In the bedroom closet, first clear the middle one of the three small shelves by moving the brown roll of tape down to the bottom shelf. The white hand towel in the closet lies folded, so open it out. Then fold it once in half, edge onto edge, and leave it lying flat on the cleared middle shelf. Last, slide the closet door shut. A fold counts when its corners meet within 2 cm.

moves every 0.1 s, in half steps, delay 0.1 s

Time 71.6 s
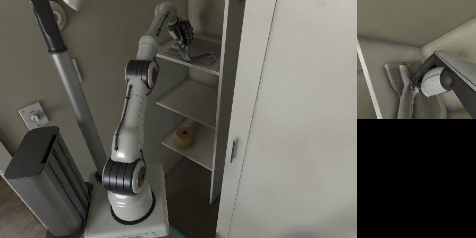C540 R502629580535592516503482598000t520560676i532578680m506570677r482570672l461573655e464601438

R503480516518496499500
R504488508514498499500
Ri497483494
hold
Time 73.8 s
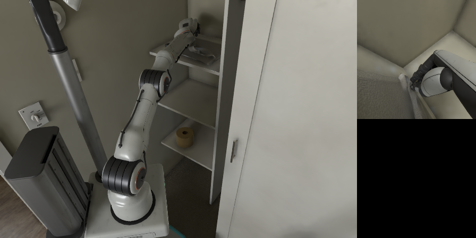C540 R515632612529568567487434574000t519560676i531579680m506571677r482570672l461573655e474617446

hold
hold
R498504496
hold
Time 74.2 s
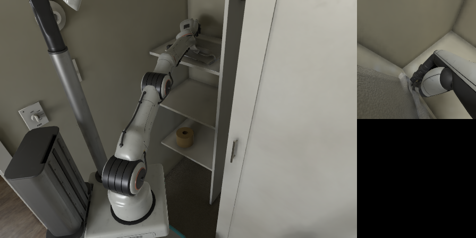C540 R515632614528567569487432572000t519560676i531579680m506570677r482570672l461573655e475619447

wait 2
Rt504517494i498484494m500497498r500501500l500501500
Rt503507497i499493497m500504500r500508501l499507500
Rt503491500i499505498m500509501r501510500l497515501
Rt502481501i499508497m500515501r501515500l499518500
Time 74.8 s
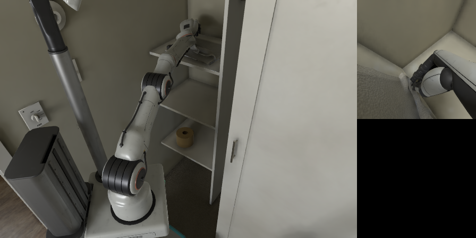C540 R515632614528567569487432572000t519561676i530580680m506573677r482574673l461577655e475620447

Rt502480501i500513498m500515500r501510499l501511500
Rt501483501i500510500m500512500r499512500l501508499
Rt501487500l501504500
Rt501488501i500500501
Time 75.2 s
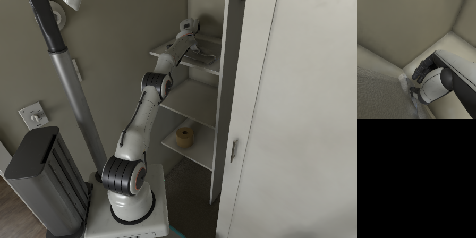C540 R515632614528567569487432572025t521545676i530592678m506590678r483589672l460593655e475620447

Ri500499500
Rt501490502
hold
Rt501491502
Rt501491502
R498504494
R497482488t501492503
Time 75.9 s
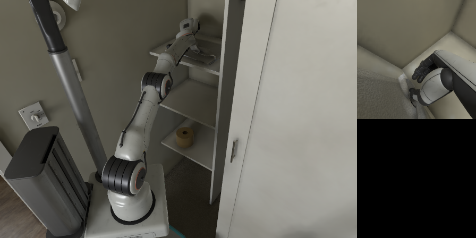C540 R515631614529567569487432572028t521541676i530591678m506591678r482592672l461595655e475619447

R495460476498500500500
R494448458492504500500
R491452443484506501500t500504499
R489466437480508503500t500507498
